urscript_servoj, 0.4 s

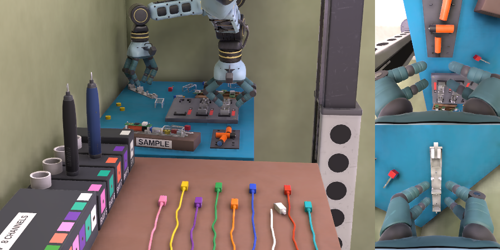R joints 27 23 -32 67 33 -82 -23, 500 -255 44, 0 0 -100, 76 65 0, 28, tips 19 -22 130, 19 22 131, -19 22 131, -19 -22 131. L joints 56 55 -121 132 -150 59 97, 194 145 73, 0 -14 -99, 100 0 0, 33, tips 19 25 109, 19 -24 110, -19 -24 109, -19 24 109. Torso joints 905. Base. Camera 160 1763 526, 9 -95 -30, -100 -9 0
servoj([0.4784, 0.4067, -0.5638, 1.1726, 0.5800, -1.4387, -0.4020]) # right
rq_move(191) # right
set_thumb([0.019, -0.022, 0.130]) # right
set_index([0.019, 0.022, 0.131]) # right
set_middle([-0.019, 0.022, 0.131]) # right
set_ring([-0.019, -0.022, 0.131]) # right
servoj([0.9815, 0.9538, -2.1193, 2.3013, -2.6152, 1.0224, 1.6919]) # left
rq_move(180) # left
set_thumb([0.019, 0.025, 0.109]) # left
set_index([0.019, -0.024, 0.110]) # left
set_middle([-0.019, -0.024, 0.109]) # left
set_ring([-0.019, 0.024, 0.109]) # left
set_torso([0.905])
set_base([0.000, 0.000, 0.0000])

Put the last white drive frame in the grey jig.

servoj([0.4740, 0.4087, -0.5634, 1.1779, 0.5799, -1.4388, -0.4001]) # right
rq_move(184) # right
set_thumb([0.019, -0.024, 0.131]) # right
set_index([0.019, 0.024, 0.132]) # right
set_middle([-0.019, 0.024, 0.131]) # right
set_ring([-0.019, -0.024, 0.131]) # right
set_thumb([0.019, 0.025, 0.110]) # left
set_base([0.000, 0.000, -0.0001])
